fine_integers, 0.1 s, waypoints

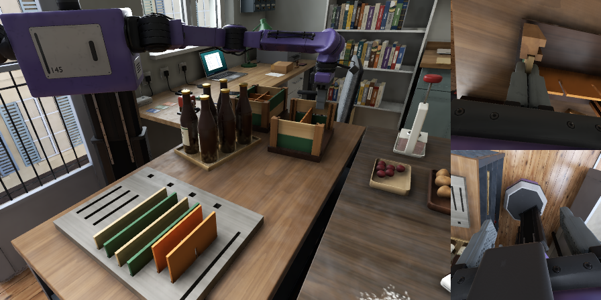R 401 -240 413, 0 0 -100, -35 -94 0, 94. L 156 805 111, 0 0 -100, 80 -60 0, 6. Base. Camera 1026 356 446, -87 9 -48, 13 99 -4
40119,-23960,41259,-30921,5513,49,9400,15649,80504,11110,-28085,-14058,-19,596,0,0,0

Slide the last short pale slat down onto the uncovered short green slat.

40201,-23998,41222,-30921,5515,62,9400,15630,80503,10533,-28080,-14050,-58,1696,0,0,0
